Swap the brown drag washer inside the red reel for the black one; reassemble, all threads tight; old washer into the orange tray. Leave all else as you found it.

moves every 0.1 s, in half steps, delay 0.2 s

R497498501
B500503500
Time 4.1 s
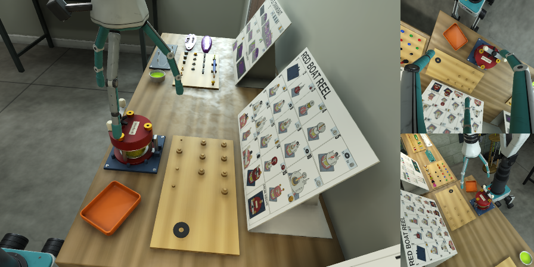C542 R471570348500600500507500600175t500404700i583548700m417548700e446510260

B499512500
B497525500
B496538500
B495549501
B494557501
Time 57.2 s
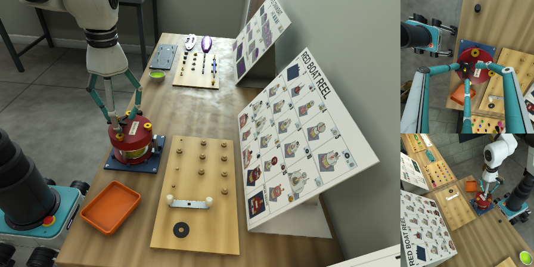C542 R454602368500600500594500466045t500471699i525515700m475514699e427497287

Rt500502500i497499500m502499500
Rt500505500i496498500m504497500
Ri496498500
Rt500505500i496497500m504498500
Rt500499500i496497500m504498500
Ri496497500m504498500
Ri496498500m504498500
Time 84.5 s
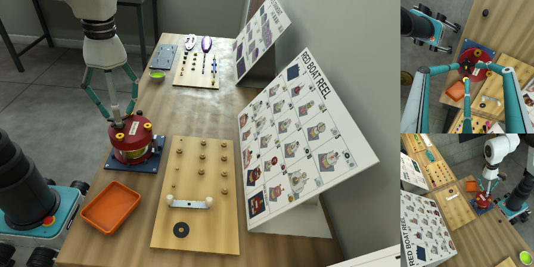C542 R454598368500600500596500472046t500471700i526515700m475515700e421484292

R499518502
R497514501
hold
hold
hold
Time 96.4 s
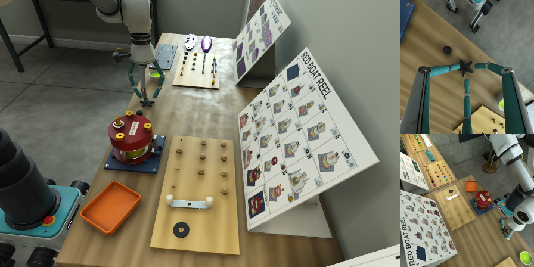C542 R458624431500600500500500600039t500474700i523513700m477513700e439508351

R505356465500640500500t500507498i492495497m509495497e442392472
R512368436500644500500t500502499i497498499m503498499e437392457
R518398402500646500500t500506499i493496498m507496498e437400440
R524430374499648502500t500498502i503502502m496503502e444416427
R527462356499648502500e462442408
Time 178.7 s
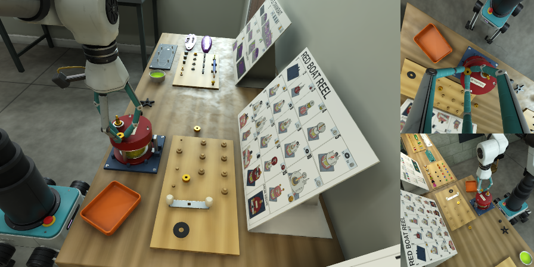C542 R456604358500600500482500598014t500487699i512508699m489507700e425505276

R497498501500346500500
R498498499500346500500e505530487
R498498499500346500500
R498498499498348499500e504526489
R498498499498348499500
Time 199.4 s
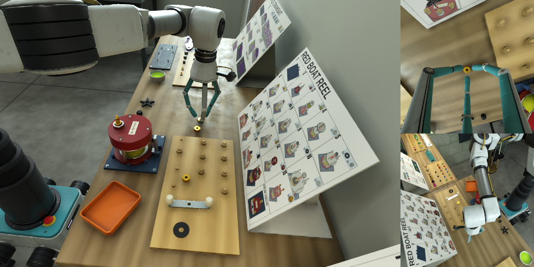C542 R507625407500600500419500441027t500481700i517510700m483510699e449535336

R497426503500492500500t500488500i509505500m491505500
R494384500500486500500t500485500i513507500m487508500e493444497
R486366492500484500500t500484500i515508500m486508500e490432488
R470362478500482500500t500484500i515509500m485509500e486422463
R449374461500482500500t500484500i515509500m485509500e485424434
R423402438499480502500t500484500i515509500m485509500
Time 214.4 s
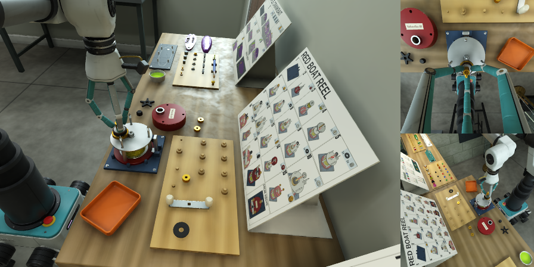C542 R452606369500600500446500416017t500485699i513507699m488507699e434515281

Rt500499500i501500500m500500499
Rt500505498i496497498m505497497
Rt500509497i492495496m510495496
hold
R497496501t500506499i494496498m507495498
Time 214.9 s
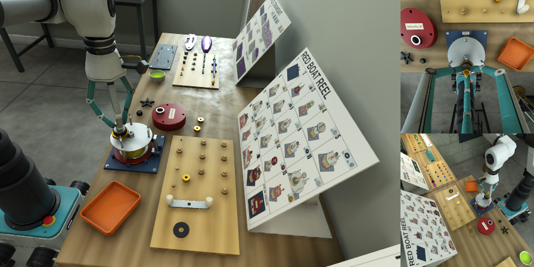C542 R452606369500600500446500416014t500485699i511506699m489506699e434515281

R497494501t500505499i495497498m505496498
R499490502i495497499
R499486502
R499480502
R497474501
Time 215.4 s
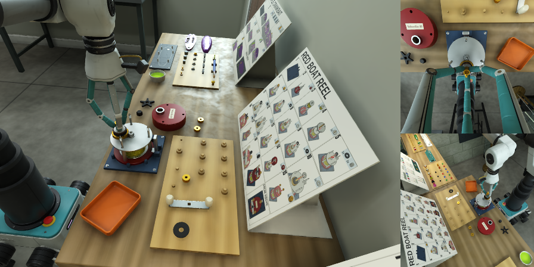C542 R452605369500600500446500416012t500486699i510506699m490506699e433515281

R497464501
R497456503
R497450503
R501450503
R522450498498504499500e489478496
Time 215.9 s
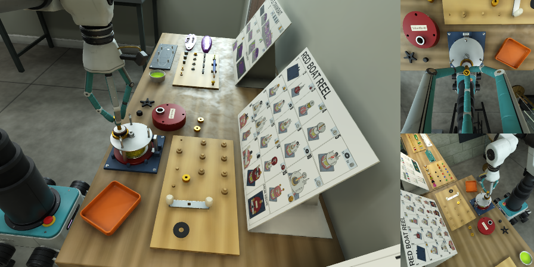C542 R452599369500600500446500416012t500486699i510506699m490506699e432512281

R549454491498510499500e492482499
R584466483500514500500e499496502
R612480476500516500500e509512505
R631494471500518500500e515518512
R635502470498520499500
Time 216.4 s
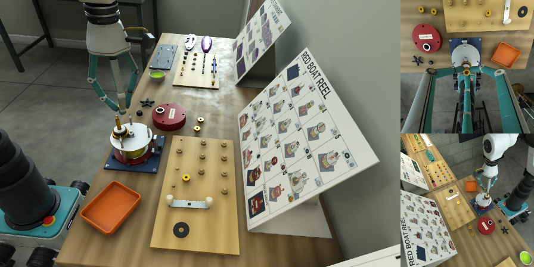C542 R459590367500600500442500418012t500486699i510506699m490506699e431509281

R633514472499520497500
R626532473499520497500t500506498i494495497m507495497e530536529
R610564476499520497500t500507498i493495497m508495497e529548524
R589592480499518497500i493494497e529554524
R556614489499518497500i493495497e525562514
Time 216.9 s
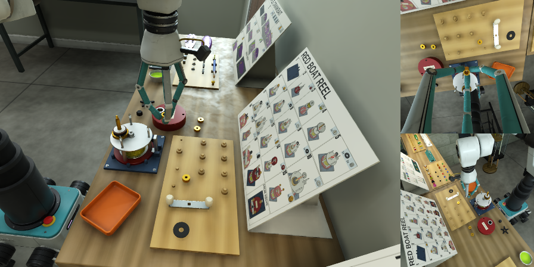C542 R489593360499600500431499428012t500486699i510506699m490506699e436515287

R530618494499518497500e521562508
R511598498499514497500e511552498
R502570501501510498500t500506498i494496497m507495497e509540499
R499538502501506498500t500505498i496496498m505496498e503522497
hold
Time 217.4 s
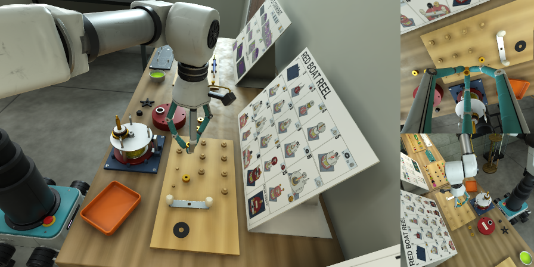C542 R499615358499600499422499437011t500486699i509506699m490506699e441526289

Rt500505499
hold
hold
hold
hold
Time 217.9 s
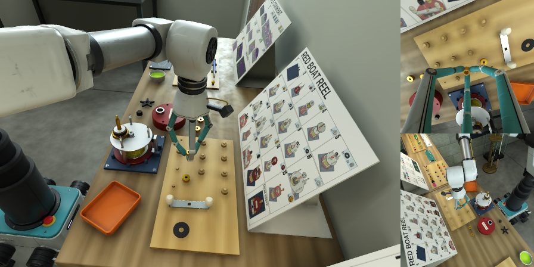C542 R499618358500600500421500438012t500486700i510506699m490506699e441527289

R497520503
R495540502
R495544502
R497530501
R497514501
hold
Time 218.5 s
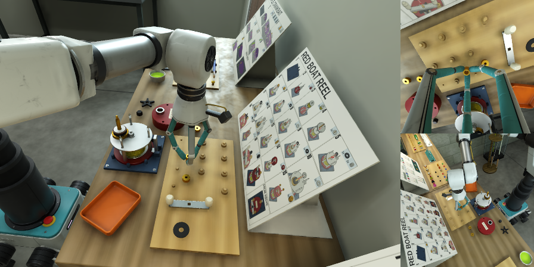C542 R499623358500600500421500439012t500486700i510506699m490506699e441530289

R499502502
hold
hold
hold
Rt500503499i498499499m503498499
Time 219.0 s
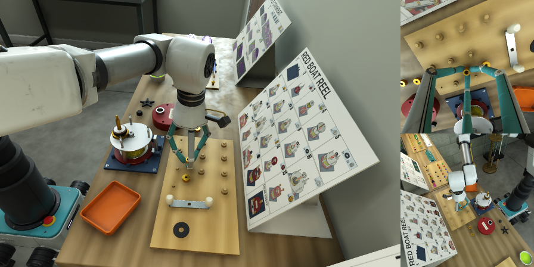C542 R499626358500600500421500438012t500486700i510506699m490506699e442532289

Rt500499500i500499500m500500501
Ri501500500m499500500
Rt500498500i501500500m499500500
Rt500498500i502501500m498501499
Rt500497500i503501500m497501500
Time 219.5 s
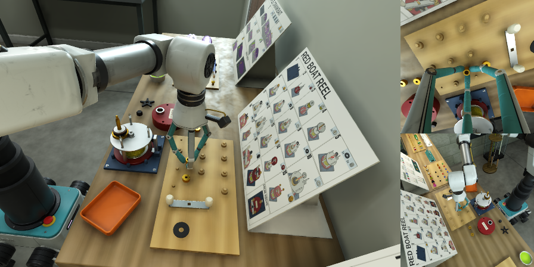C542 R499626358500600500421500438014t500485700i511506699m489507700e442532289

Ri504502500m496502500
Ri503502500
hold
Ri501501500m499501500
R497494501
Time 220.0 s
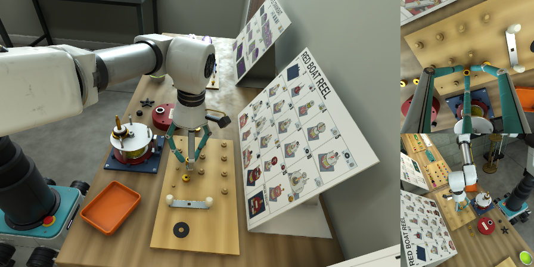C542 R499626358500600500421500438023t500481700i516509699m484509699e442532289

R497490501
R497480501
R497468503e496484499
R497450503e496474500
R497428501e492462499
R492404503e487454495
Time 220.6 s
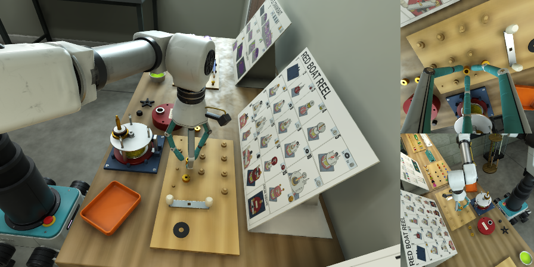C542 R499623358500600500421500438024t500481700i516509699m484510699e441530289

R488380504e484444496
R466374511
R439380515
R410404523e469446475
R385434527e470454473
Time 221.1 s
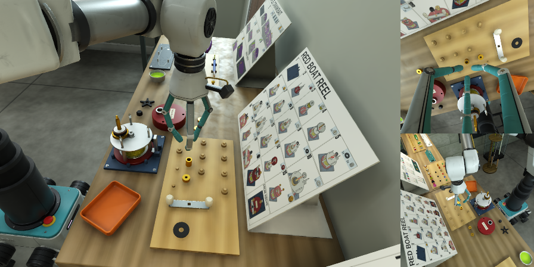C542 R497604358500600500421500439024t500481700i516509699m484510699e439520288

R370462532e470460473
R361484533e473470475
R363494533e478478479
R366500532e484484485
R384508529e488486491
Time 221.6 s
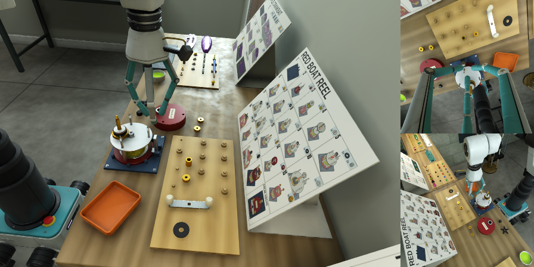C542 R472591364501600500421501438024t500481700i516509699m484510699e431509282

R417518520
R450518513
hold
hold
hold
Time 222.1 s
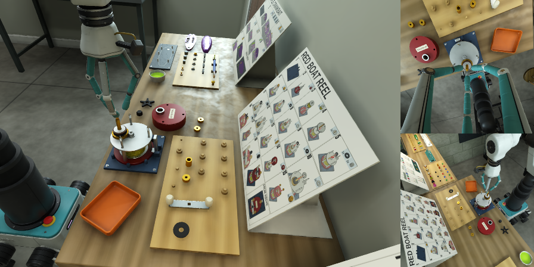C542 R453593369501600500421500438024t500481700i516509699m484510699e430507281

hold
hold
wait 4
R497528503
R497552503
R497552503
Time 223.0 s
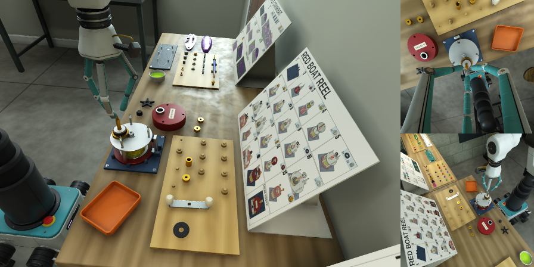C542 R452593369500600500421500438024t500481700i516509699m484510699e430507281

R497530501
R497508503
hold
hold
hold
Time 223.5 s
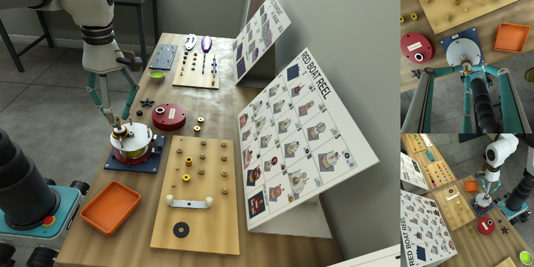C542 R452601369500600500421500438024t500481700i516509699m484510699e432511281

hold
R497516501
R499534502e505514498
R499538502e507518498
R501528503
R497516503
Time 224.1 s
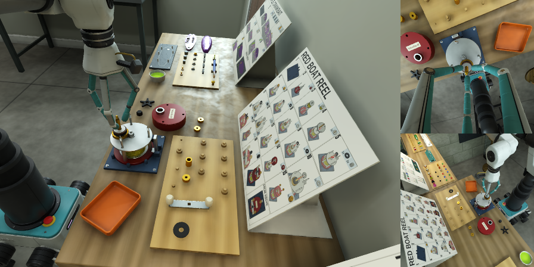C542 R452605369500600500421500439024t500481700i516509699m484510699e433513282

R497510503
hold
hold
hold
Ri496498500m504498500
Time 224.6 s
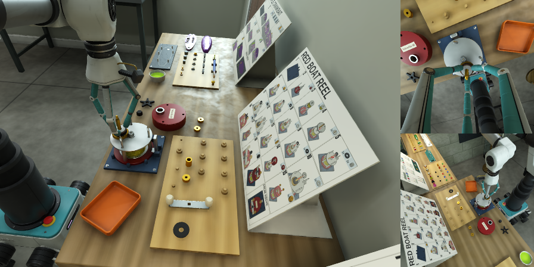C542 R452608369500600500421500438024t500481700i516509699m484510699e434514282

Rt500505499i495497499m505497499
Rt500508497i492495497m508495497
Rt500507498
Rt500508497i491495496m510494496
Rt500507498i492495497m509495497
R499498502i491495497m510495497
R499496502
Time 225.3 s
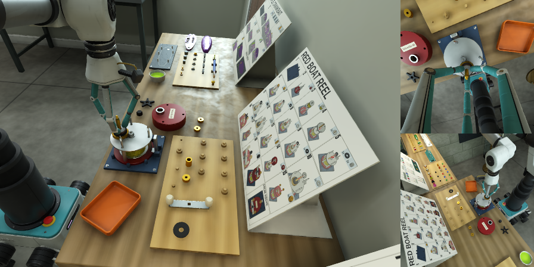C542 R452608369500600500421500438016t500485698i512508698m487507698e434514282

R499494502
R499490502
R499490502
hold
hold
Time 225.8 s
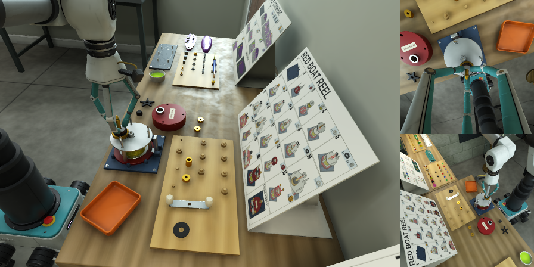C542 R452607369500600500421500438016t500486698i512508698m487507699e433514282

R497496503
hold
hold
R497490501
R499482502
R499470502
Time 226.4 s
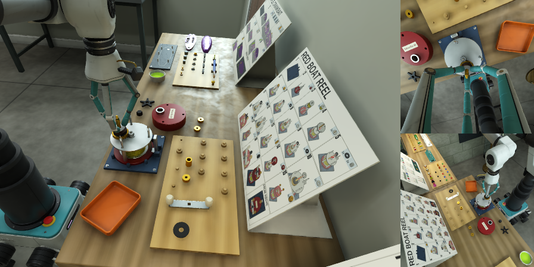C542 R452606369500600500421500438016t500486698i512508698m487507699e433513282

R499464502
R497458501
R497456501
R497458503e488480493
R497464503e490484494
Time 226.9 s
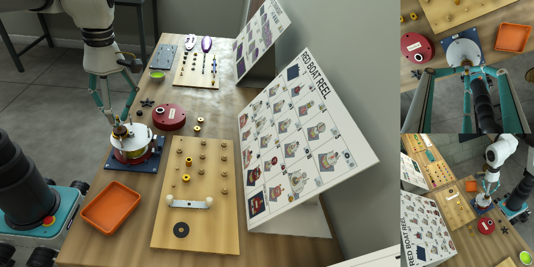C542 R452601369500600500421500438016t500486698i512508698m487507699e432511281

R497476503e493488497
R499486502e495494496
hold
hold
hold
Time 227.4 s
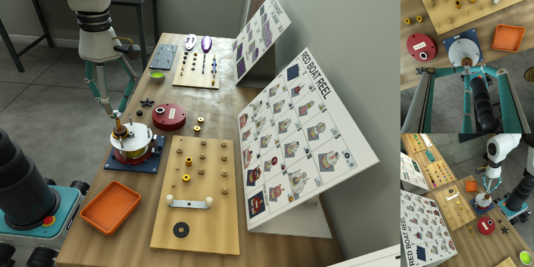C542 R452595369500600500421500438016t500486698i512508698m487507699e430507281

R516484480500518500500
R539472455500536500500t500505499i494495498m508496497
R567470421500556500500i495496498m507496497
R585482400500568500500t500504499m506497498e463508441
R597492387500574500500i496497498e464512443
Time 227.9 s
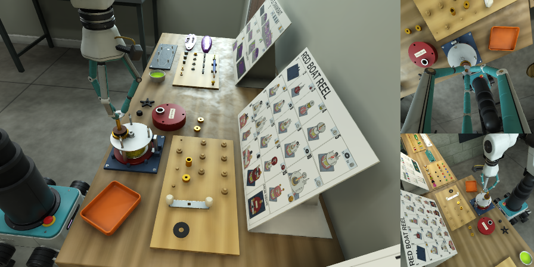C542 R457591363500600500412500452016t500486698i512508698m487507699e427507277

R600498384498576499500t500503499e466512449
R599498381498576499500i496497499m505497498e473516458
R599498381498576499500e479514466
R598504383499576497500i497497499
R597514385499576497500
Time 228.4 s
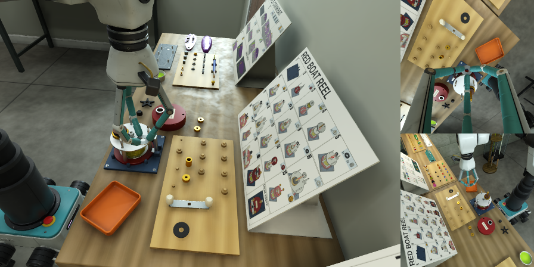C542 R476591341499600501400499499016t500485698i512508698m487507699e422509268

R589542395498578499500
R578574408498578499500e511538494
R557606434496576499500e518546498
R535622458497570497500e520548497
R515608482499558497500e517546500
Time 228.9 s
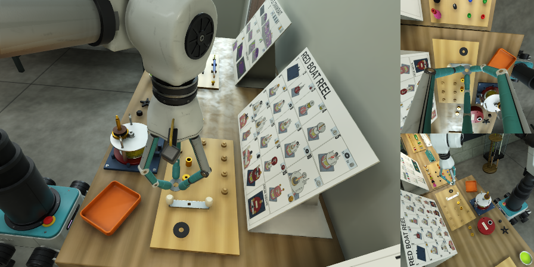C542 R496602317499600501418499557016t500485698i512507698m487507698e422516264

R505582493499542497500e513534501
R500546500499524497500
hold
R497504503
hold
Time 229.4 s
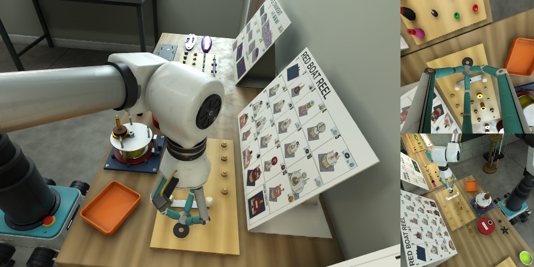C542 R499618314500600500438500578016t500485698i512507698m487507698e424522265

R497498503500500500500
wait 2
R496500499
R494504493
R491510490
R490514488
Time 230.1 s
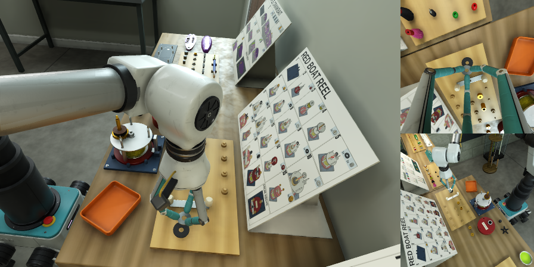C542 R498619314500600500438500579016t500485698i512507698m487507698e424522264

R490524492
R493532495
R496530499
R499522502
R499510502
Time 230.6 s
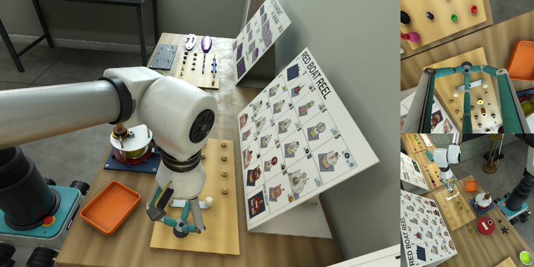C542 R497623312500600500438500579016t500485698i512507698m487507698e423525263

R499506504
hold
hold
hold
hold
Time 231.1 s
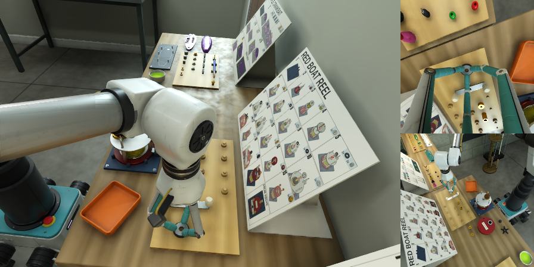C542 R497626312500600500438500579016t500485698i512507698m487507698e424526263

Rt500502500i498498499m503498499
Rt500497500i502501500m499501500
Rt500493501i507504501m494504501
Rt500491501i508505501m492505501
hold
hold
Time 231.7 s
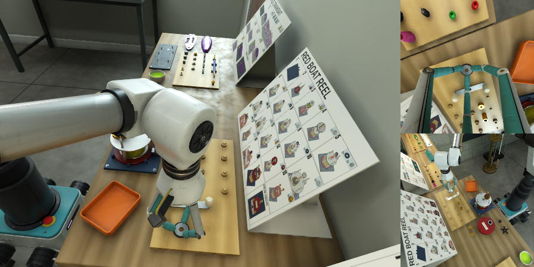C542 R497626312500600500438500579026t500480699i516510699m484509699e424526263

R497494501
R497490501
R497470501
R497438501e492474499
R496402505e487458499
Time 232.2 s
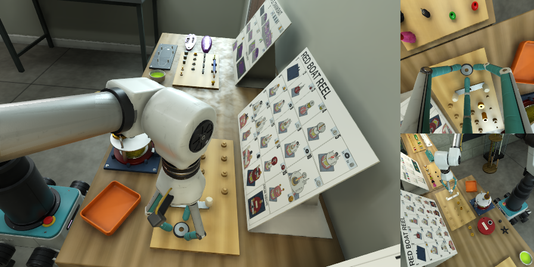C542 R497626312500600500438500579035t500476700i520512699m479512699e424526263

R493374508500500500500e484446502
R483364521e481444504
R467366541e481444505
R449388566e484448509
R430416589e489454513
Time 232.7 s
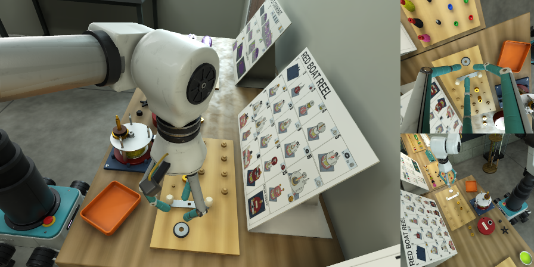C542 R496604313501600500438500579035t500476700i520512699m479512699e420517262

R415448605e495460518
R410472613e502466522
R406488618e509472527
R406496618e514472535
R405498620
